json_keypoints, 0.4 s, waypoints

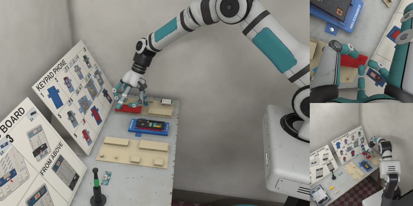R 704 -135 810, 23 36 -90, 95 -28 13, 32, tips 0 -24 132, 112 -36 130, 14 20 133, -14 19 133, -112 -37 129. Camera 332 740 1439, 22 -81 -55, -95 -30 5
{"arm": {"points": [675.9, -178.8, 918.0, 679.0, -128.0, 806.3, 728.3, -142.6, 813.1], "thumb": [0.0, -23.5, 132.3], "index": [112.4, -36.5, 129.5], "middle": [14.2, 20.0, 133.1], "ring": [-14.0, 19.2, 133.1], "little": [-112.3, -36.6, 128.6]}}

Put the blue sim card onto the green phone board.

{"arm": {"points": [663.4, -185.3, 937.1, 676.3, -140.4, 824.2, 718.5, -157.3, 831.8], "thumb": [0.0, -21.6, 131.3], "index": [111.4, -36.5, 130.5], "middle": [12.3, 17.2, 131.3], "ring": [-12.4, 16.7, 131.5], "little": [-111.4, -36.3, 130.3]}}
